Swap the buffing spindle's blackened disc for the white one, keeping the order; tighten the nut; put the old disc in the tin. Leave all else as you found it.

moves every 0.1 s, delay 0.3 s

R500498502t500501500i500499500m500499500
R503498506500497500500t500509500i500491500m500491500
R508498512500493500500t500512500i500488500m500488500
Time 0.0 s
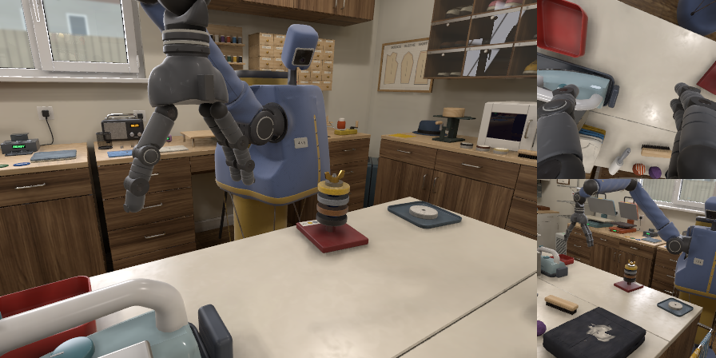C517 R472533359500600500571500570152t500408677i515590678m485590678e426434462

R514498520499487500500t500511499i500489499m500489499
R518498526500483500500t500508499i500490499m500490499
R520498529500481500500t500506500i500489500m500489500
R521498529500480500500t500506500i500488500m500488500
R521499530500480500500t500506500i500488500m500488500
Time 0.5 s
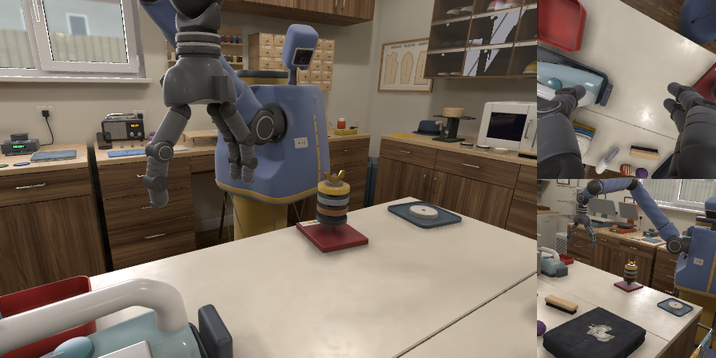C517 R477533366500600500558500581130t500423676i515575678m485575678e424432465

R521498530501480499500t500507500i500488500m500488500
R521498530501480499500t500508500i500488500m500488500
R521498529500480500500t500509500i500488500m500488500
R521498529500481500500t500509500i500488500m500488500
R521498529501481499500t500509500i500490500m500490500e491506499
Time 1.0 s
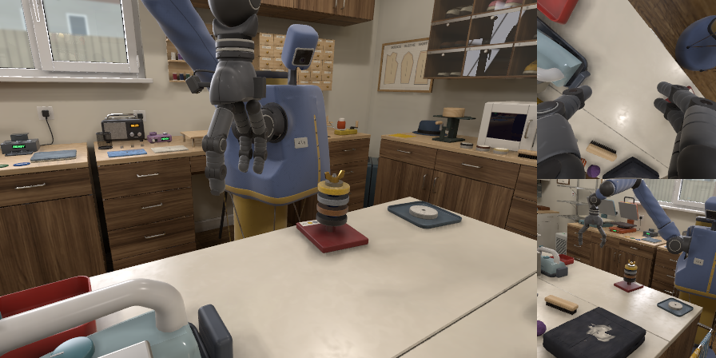C517 R488533380500600500526500597101t500433677i515556678m485556678e423429472

R521499530501480499500t500510500i500495500m500495500e488511495
R520499529501480499500t500510500i500497500m500497500e492506498
R520498529500481500500t500511500i500498500m500498500e499499503
R521497530500481500500t500503500i500496500m500496500
R519499526501483500500t500512498i500488498m500488498
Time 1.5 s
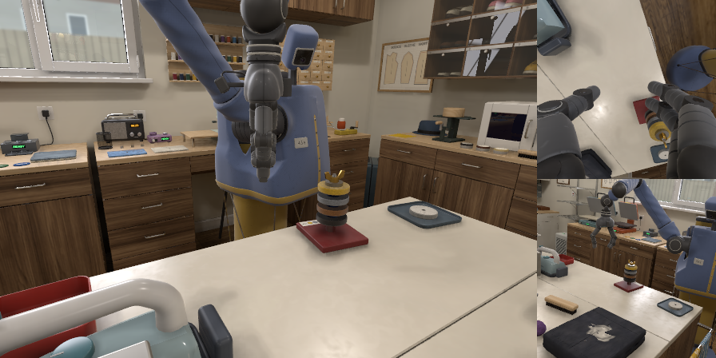C517 R499533395500600500490500599074t500448677i515544678m485544678e420429474

R514499519501487499500t500504500i500498500m500498500
R508499511501492499500t500514498i500494499m500494499
R502498506t500498501i500506501m500506501
hold
R500499502
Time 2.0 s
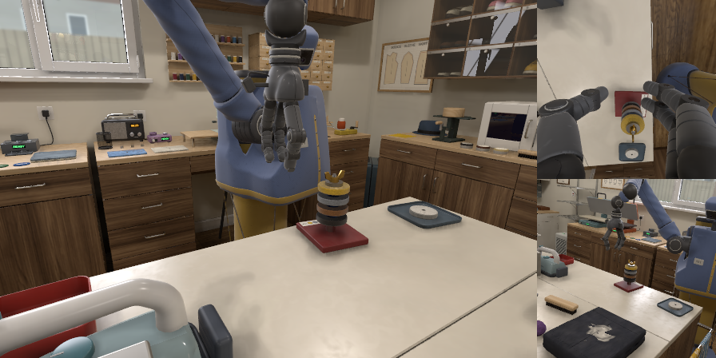C517 R507533406500600500464500593055t500460676i515537677m485537677e421427477

hold
hold
R500498502
R500497503
hold
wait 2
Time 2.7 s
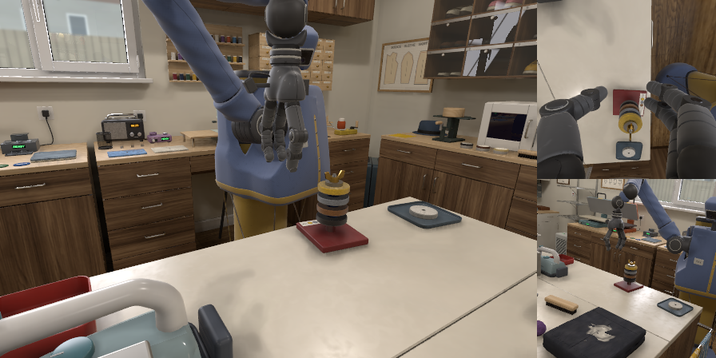C517 R507533406500600500464500593063t500457677i515542678m485542678e421427477

B500501500
B502510500
B506524500
B510539499
B512549499
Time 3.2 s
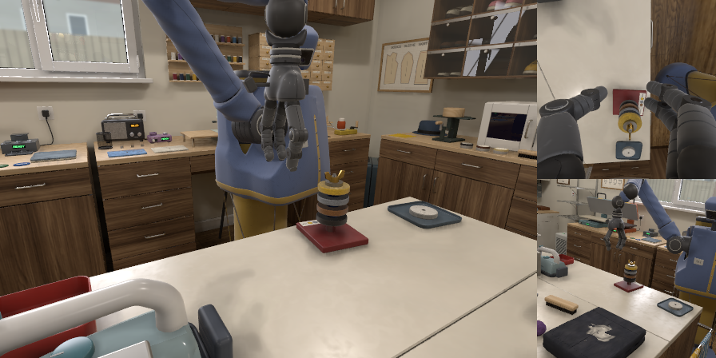C517 R508533407501600501464500593063t500457677i515542678m485542678e422427478

B513554500
B513552500
B511544500
B508532500
B504517500
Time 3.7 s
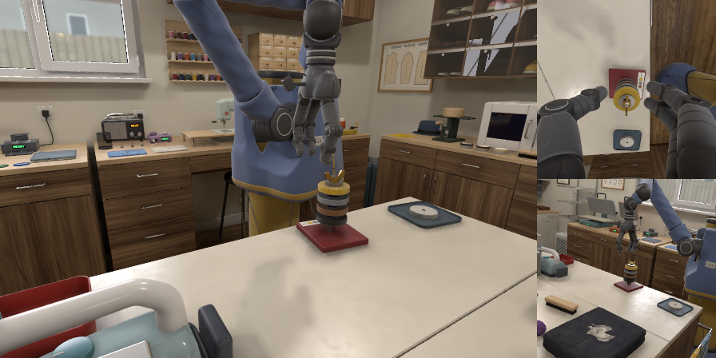C517 R531532420500600500464500593063t500457677i515542678m485542678e443427490

hold
hold
hold
hold
R504501503t500503500i500497500m500497500
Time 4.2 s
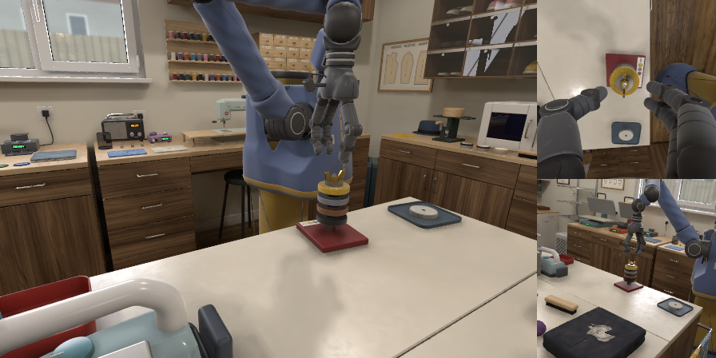C517 R536533424501600500464500593063t500457677i515542678m485542678e450427495

R503507501t500511500i500489500m500489500
R502511500t500512500i500488500m500488500e496511487
R503512501500499500500t500513500i500488500m500488500e493516483
R503514501t500504499i500497499m500497499e490521478
R503515501t500514495i500490497m500490497e492519480
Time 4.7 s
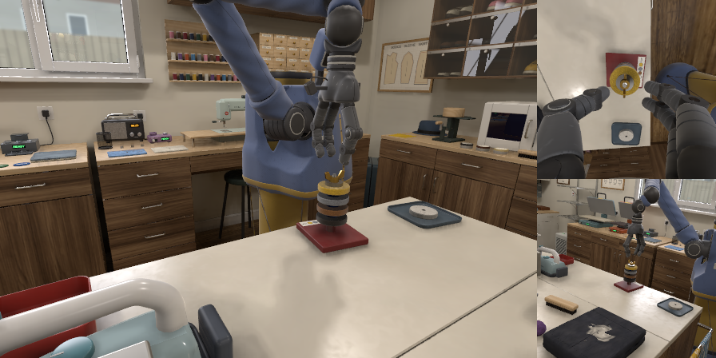C517 R538536424500600500464500593042t500467677i515532678m485532678e450428492

R502514501t500504499i500498499m500498499
R502511502t500512497i500491498m500491498
R501508502t500495503i500501502m500501502
R500506502t500502500i500497500m500497500
Rt500493502i500503502m500503502
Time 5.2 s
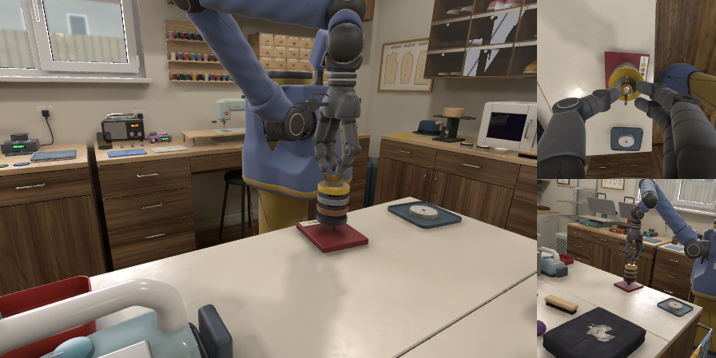C517 R539544424500600501463500593023t500478674i515524676m485524676e448435485

Ri500502501m500502501
hold
hold
Rt500503500i500496500m500496500
Rt500504500i500495500m500495500
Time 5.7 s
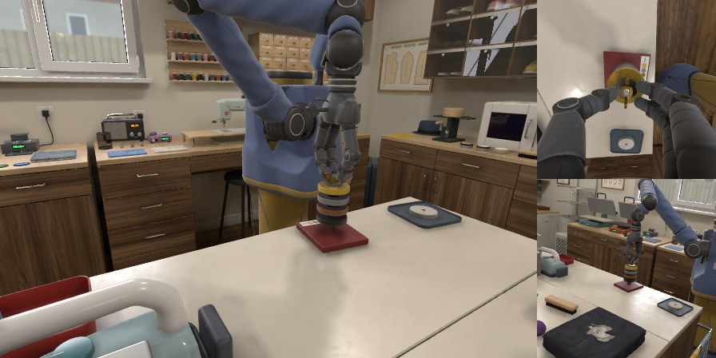C517 R539546424500600500463500593029t500473676i515525678m485525678e447436484

Rt500504500i500495500m500495500
Rt500504500i500495500m500495500
Rt500504500i500495500m500495500
Rt500504500i500495500m500495500
Rt500504500i500495500m500495500
Rt500499500i500495500m500495500
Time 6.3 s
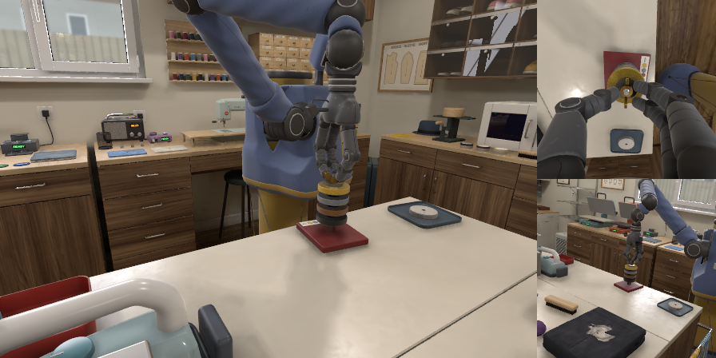C517 R539545424500600500463500593018t500479676i515519678m485519678e447436484

Ri500495500m500495500
Ri500499500m500495500
Rm500494500
Rt500505498i500495498m500496498
Rt500514495i500488495m500491495
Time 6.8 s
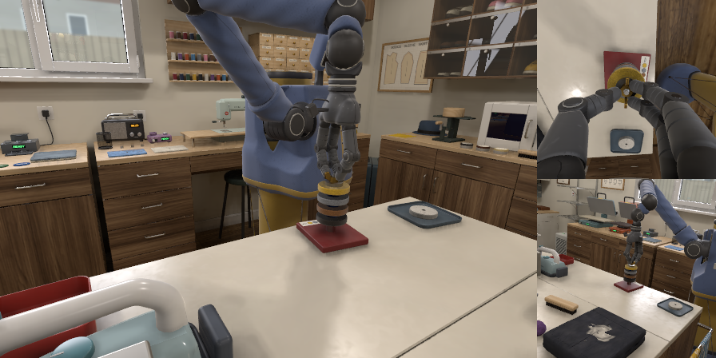C517 R539545424500600500463500593010t500479676i515513679m485511679e447436484

Rt500521491i500483492m500484491
R501499501500497500500t500523490i500480491m500480490
R501499501500480500500t500516492m500481491
R501499501500462500500t500518491i500480491m500480490
R501500501500452500500i500479490m500480490
R501500501501449500500t500519490m500479490
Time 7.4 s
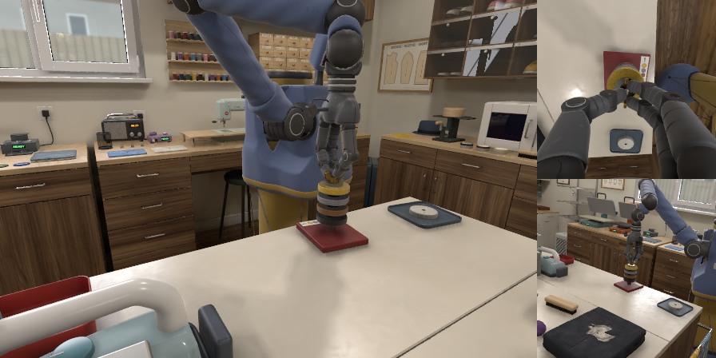C517 R539545424500600500459500591000t500489673i515510677m485509677e448435485

R501500501501449500500
R501500501501449500500t500521489i500477489m500478489
R501500501500459500500
R501500501500477500500
hold
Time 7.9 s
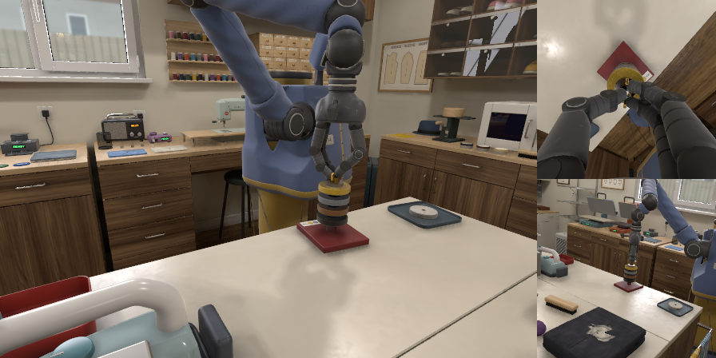C517 R539545424500600500404500529000t500489673i515510677m485509678e452430489

hold
R501499501t500517491i500481491m500482491e498505494
R501499500t500507497i500493497m500493497e496509491
R501498500t500499500i500501500m500501500e495511489
Rt500498500i500502500m500502500e496510490
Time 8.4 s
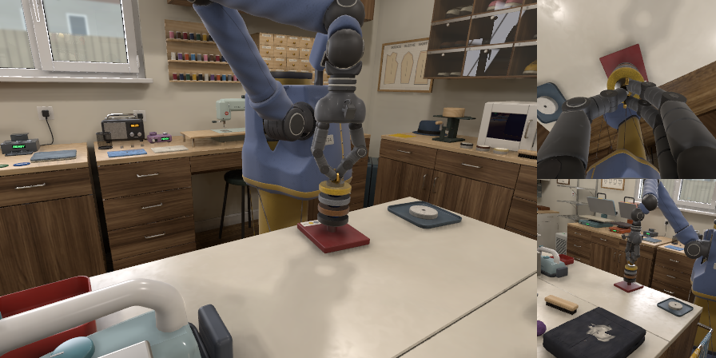C517 R539545424500600500400500501000t500489673i515509677m485509678e452429489

Rt500497500i500503500m500503500
R500499501t500496500i500503499m500503499
Rt500485502i500515499m500516499
R500497502t500472503i500522500m500522500
R500496502t500478503i500519501m500520501
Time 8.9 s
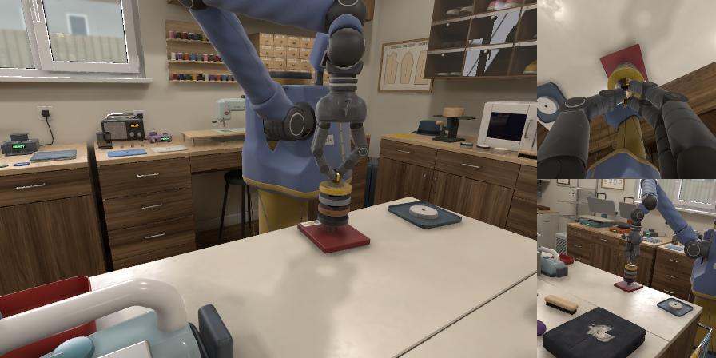C517 R539545424500600501400500501003t500487673i515513678m485512678e450433487

R499495504t500491501
R491496514500504500500
R482497524500507500500
R474498522500508500500
R471498512500509500500
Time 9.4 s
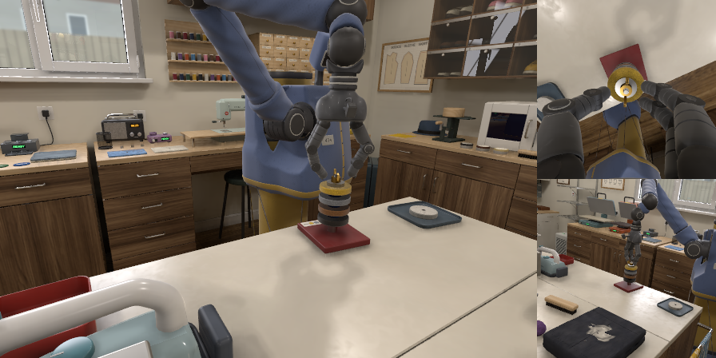C517 R539544424500600500400500501050t500462676i515534678m485535678e448432488

R474499498500509500500t500501500
R479499487500509500500
R490499480501509501500t500502500
R501498478500509501500
R514498482500509501500
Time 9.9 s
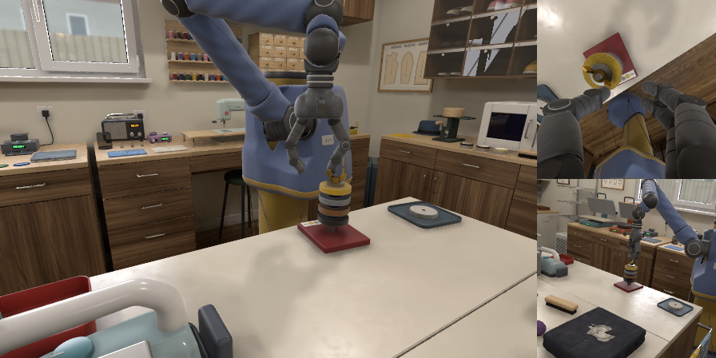C517 R525544428501600500402501518051t500462677i515535678m485536678e437437494

R523498489499509501500
R527499501499509500500
R526498513499509500500t500497501
R518498524500508500500
R509497530500508500500t500496501
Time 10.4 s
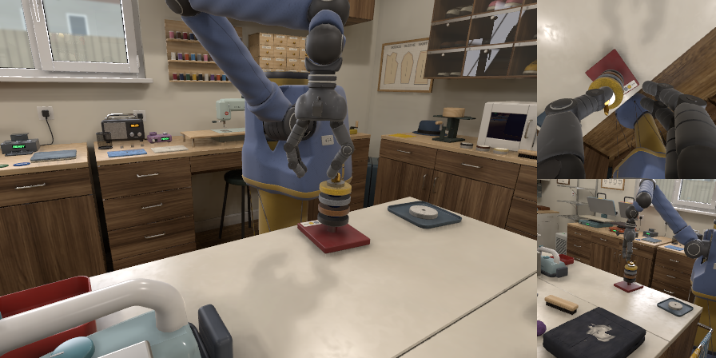C517 R531544420500600501405499532047t500466676i515535678m485536678e445435488

R496498530500508499500e484502513
R485499525500509499500e479503517
R477498515500509500500e478507514
R475499503501508500500t500503499e481510508
R479499490501508500500
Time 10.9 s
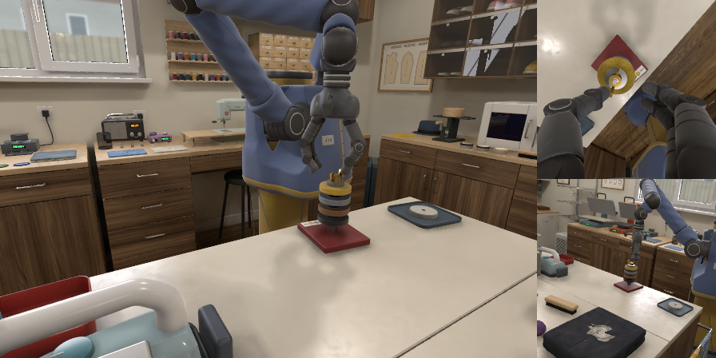C517 R534543433500600500412500548053t500460677i515535678m485536678e441435492

R487499481500509500500t500504499
R500498478500509501500
R512498479500509501500t500501500
R523498487499509501500
R527499496499509500500t500498501
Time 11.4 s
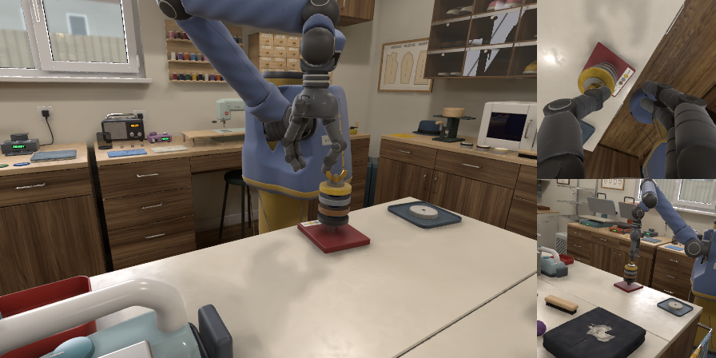C517 R526543428501600501421500561048t500465676i515535678m485536678e437437493

R527498509499509500500t500496501
R522498520500508500500
R512498528500508500500t500496501
R501498531500508499500t500498500
R489498526500509499500
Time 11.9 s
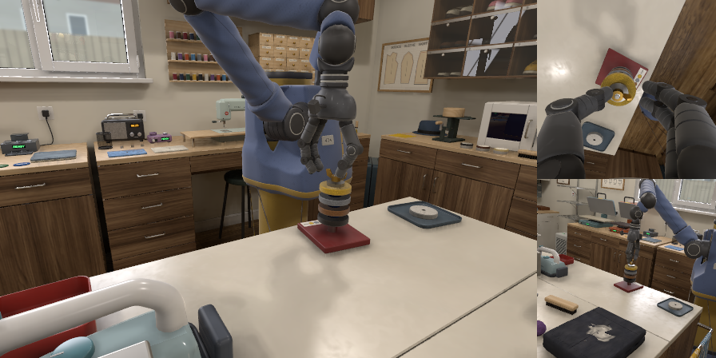C517 R538543427500600501432499573050t500463677i515535678m485536678e446435487

R480498518500509499500t500502499
R477499505501509500500t500504499
R478499493501508501500t500505499
R486499482500509501500
R496498477500509500500t500502500
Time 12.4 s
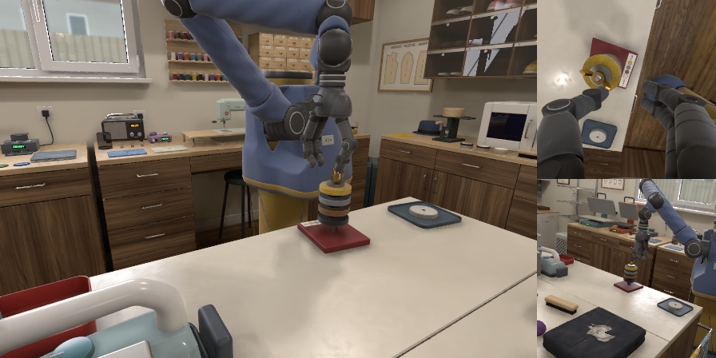C517 R533543437501600500444501583053t500460677i515535678m485536678e436439492

R509498478500509500500
R520499482500509501500
R527499493499509501500t500497501
R529498505499508500500t500496501
R524497517499508500500t500496501
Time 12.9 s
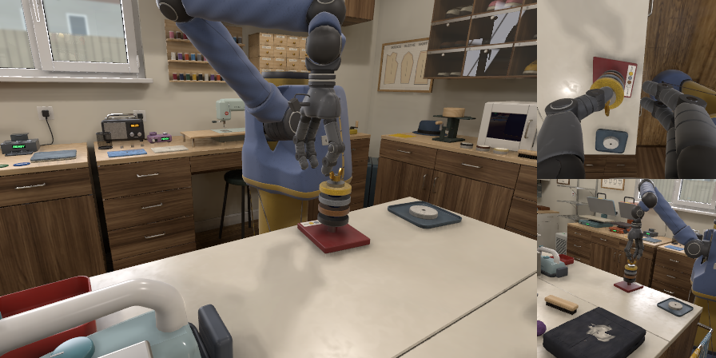C517 R533543427501600501458499591046t500467676i515535678m485536678e441438487

R516497525500509500500t500497500
R504498529500509499500t500499500
R493499527500508499500
R482499518500508499500t500503500
R477498508500509500500e481504514
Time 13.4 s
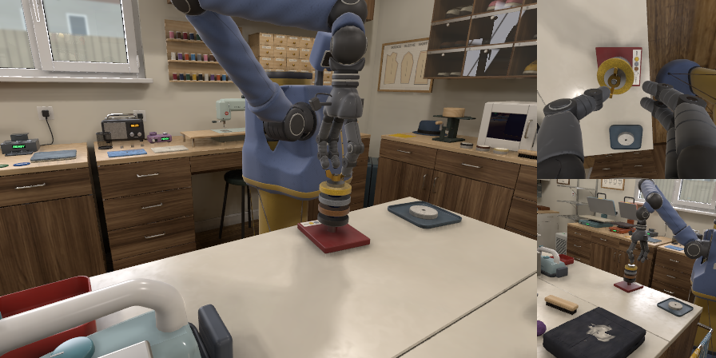C517 R542543434500600500473500596053t500460677i515535678m485536678e445437486

R478498495501509500500t500504499e489500511
R484498485501509500500t500503499
R495499477500509500500
R505499475500509501500
R517499480500509501500
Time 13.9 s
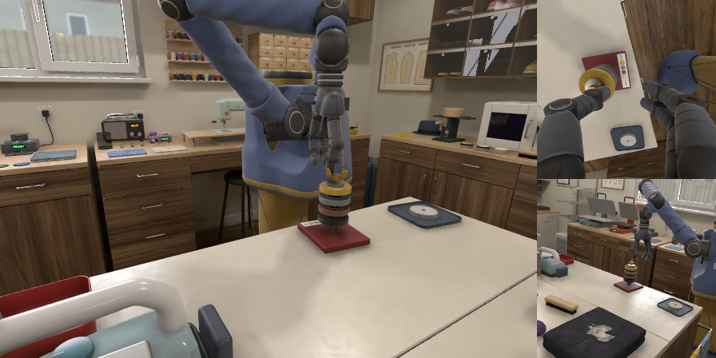C517 R534542437501600500486500599049t500464676i515535678m485536678e437439490

R526498488499508501500t500497501
R529498501499508500500t500496501
R527498512499509500500
R518498522499509499500
R508498527500508499500
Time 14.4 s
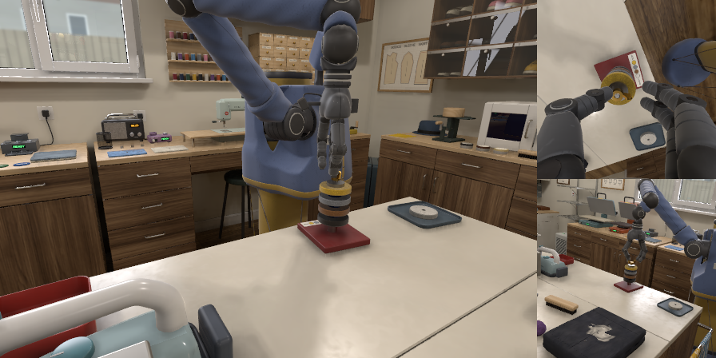C517 R540543427500600501502499600049t500464676i515535678m485536678e448436484

R495498526500508499500
R486498520500509500500t500502500
R480498509500509500500
R479497498501508500500e486502512
R486494495501505500500e497492515
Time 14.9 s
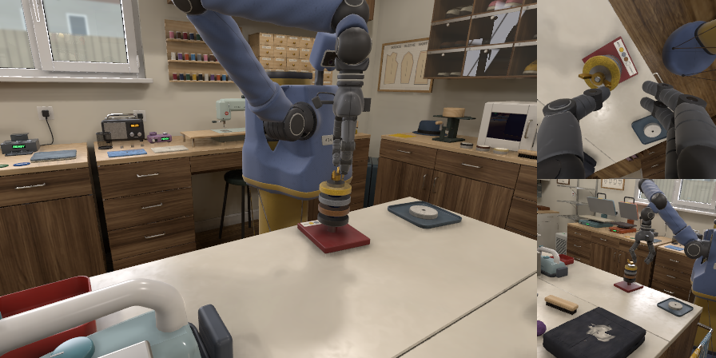C517 R544542438500600499520500598051t500462677i515535678m485536678e444437486

R496489496e505485515
R502486491
R502488484
R501493487
R500497495
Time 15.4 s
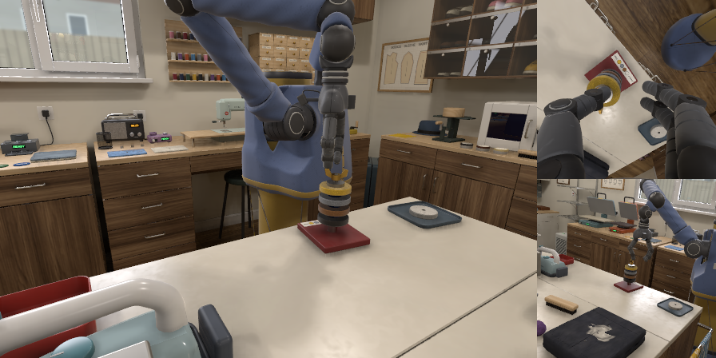C517 R538540436501600500527499596050t500463677i515535678m485536678e443433492

hold
hold
hold
hold
R501498489
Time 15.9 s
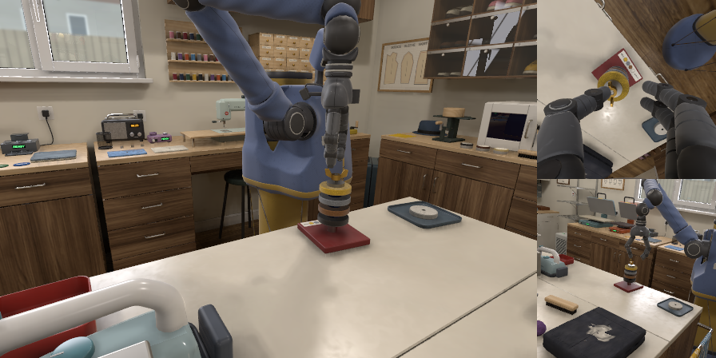C517 R538537432500600500527499596050t500463677i515535678m485536678e445432492

R502498478
R502498478
R501499487
R500497496
hold
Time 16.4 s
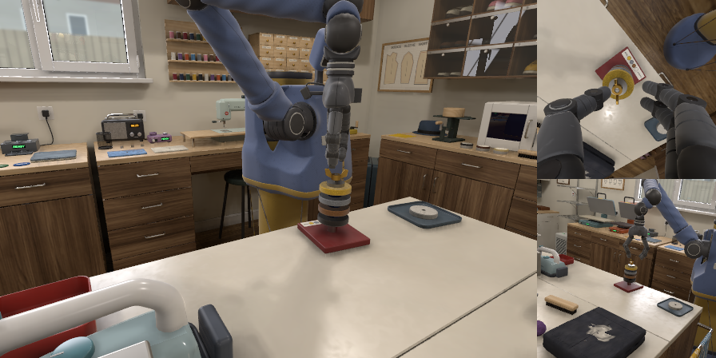C517 R539537424500600501527499596050t500463677i515535678m485536678e449432489

hold
hold
R501503501499496500500t500505500i500496500m500495500
R501508501500493500500t500506500i500495500m500494500
R500513501500494500500t500506500i500495500m500494500
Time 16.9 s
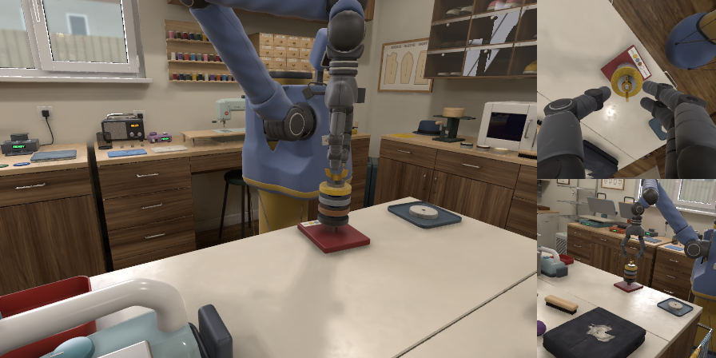C517 R539537423500600500527500596050t500463677i515535678m485536678e450431489

R500516501500496500500t500506500i500495500m500494500
R500514501t500505500i500495500m500495500
R500509502t500504499i500497500m500497499
Rt500511497i500492498m500492498
R500499502t500501500i500499500m500499500
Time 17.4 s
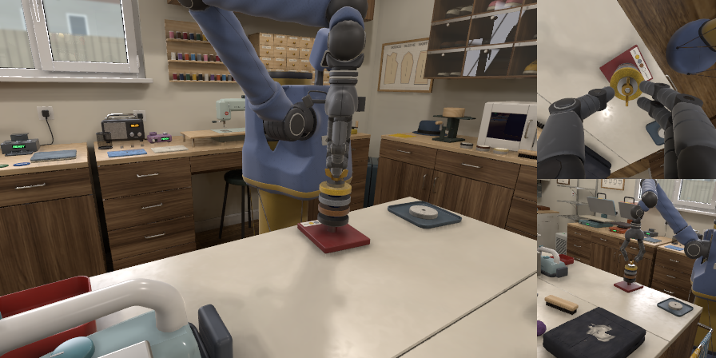C517 R539544423500600501519499598034t500472677i515528678m485527678e449434485

Rt500498501
hold
Rt500503500i500497500m500496500
Rt500505500i500496500m500495500
Rt500505500i500496500m500495500
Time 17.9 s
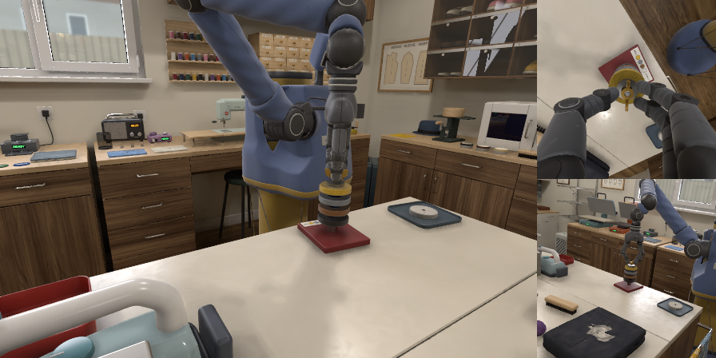C517 R539545423500600500519500598028t500474677i515525678m485525678e449434485

Rt500505500i500496500m500495500
Rt500505500i500496500m500495500
Rt500505500i500496500m500495500
Rt500499500i500496500m500495500
Rt500499500i500496501m500500499
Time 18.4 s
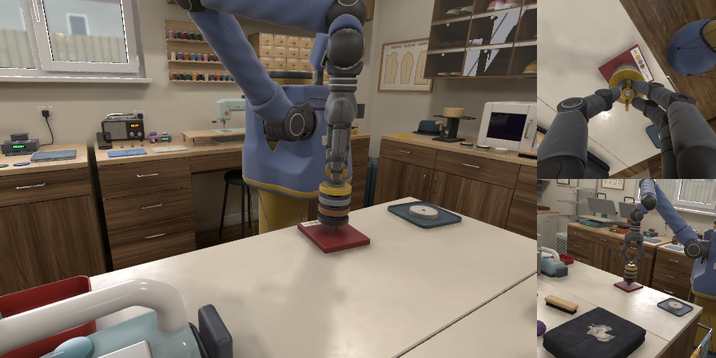C517 R539545423500600500519500598015t500481677i515520678m485517678e449434485

Ri500496500m500500499
Ri500495500
Rt500502499i500498499m500499500
Rt500506498i500497498m500496499
Rt500508497i500495498m500494498
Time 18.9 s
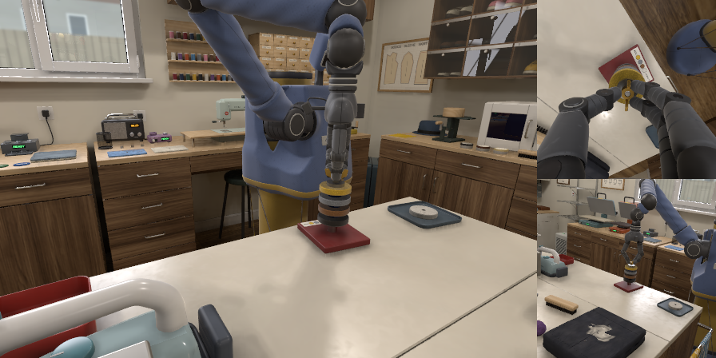C517 R539545423500600500519500598013t500480677i515515678m485516678e449434485

Rt500509497i500494498
Rt500506498i500495499m500496499
R501497502i500495498
R501495502
R500488502
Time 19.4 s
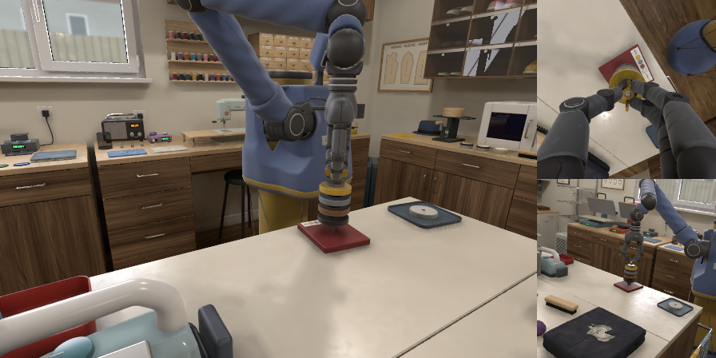C517 R539545423500600500519500598010t500482676i515514678m485516678e449434485

R502481503
R510478508499501500500
R521480514500502500500
R533493521500503500500
R540510525500503500500
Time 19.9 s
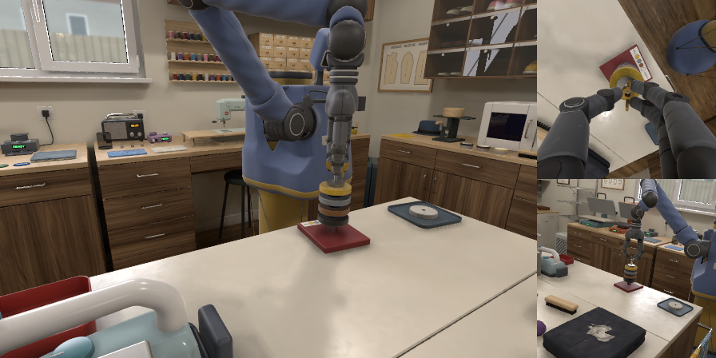C517 R542538425500600500520500598010t500482676i515514678m485515678e450432488

R536530524500503500500m500495498e511520465
R528542519500503500500t500507497i500494498m500494498e507529459
R520550514t500508497e507528462
R516552512500501499500m500494498
R515553512500501499500t500508497i500493498m500493498
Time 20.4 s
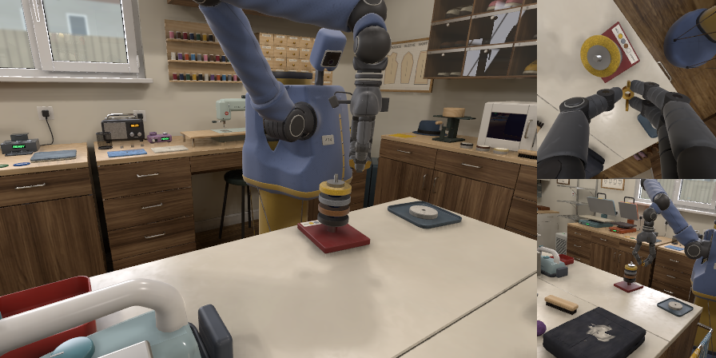C517 R558547434499600499525501597010t500482676i515514678m485515678e459435477

R514552511500502499500
R510547508
R505540505
R501527503
R500515502
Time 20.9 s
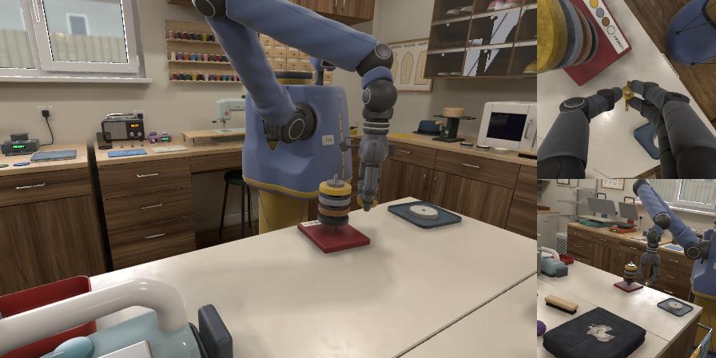C517 R566577439499600500527500596010t500482676i515514678m485515678e467443463

hold
Rt500506498i500496498m500496498
hold
hold
R500500501t500504499i500497499m500496499
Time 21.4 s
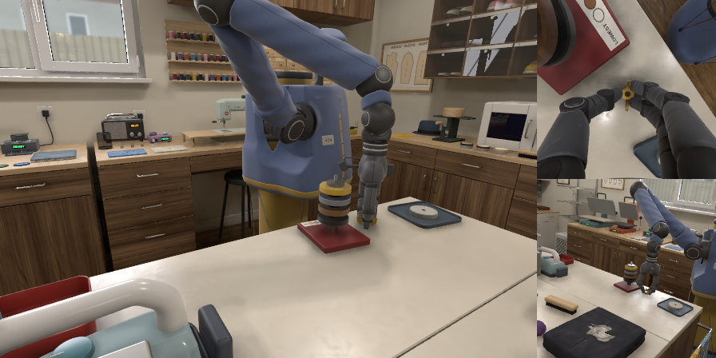C517 R566583440500600500527500596010t500482676i515514678m485515678e469447459

Rt500501500i500499500m500499500
R500500501t500499500i500501500m500501500
Rt500498500i500502500m500502500
Rt500496500i500503500m500503500
Rt500495500i500504500m500504500
Rt500486500i500515500m500514500
R499499501t500475500i500526500m500525500
